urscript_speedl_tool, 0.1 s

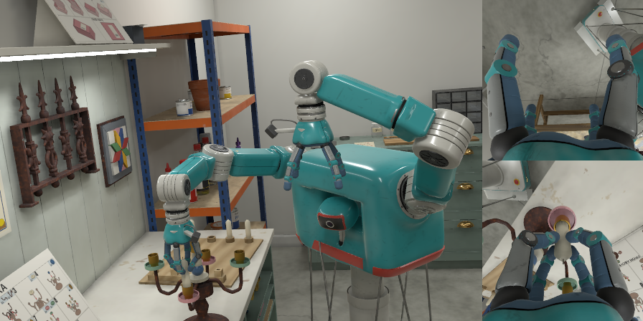R -195 536 1326, 1 100 2, -98 0 21, 17, tips 0 -15 122, 15 0 122, 0 15 123, -15 0 122. L 133 285 1136, 0 100 0, -52 0 86, 126, tips 0 73 123, 73 0 123, 0 -73 123, -73 0 123. Base. Camera 774, -2 20 98, 100 9 0

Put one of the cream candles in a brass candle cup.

speedl(in_tool([0.000, 0.000, 0.000, 0.00, 0.00, 0.00]), a=5) # right
rq_move(215) # right
set_thumb([0.000, -0.023, 0.001]) # right
set_index([0.013, 0.000, 0.001]) # right
set_middle([0.000, 0.014, 0.003]) # right
set_ring([-0.014, 0.000, 0.002]) # right
speedl(in_tool([0.000, 0.000, 0.000, 0.00, 0.00, 0.00]), a=5) # left
rq_move(0) # left
set_thumb([0.000, 0.000, 0.000]) # left
set_index([0.000, 0.000, 0.000]) # left
set_middle([0.000, 0.000, 0.000]) # left
set_ring([0.000, 0.000, 0.000]) # left
set_base([0.000, 0.000, 0.00])
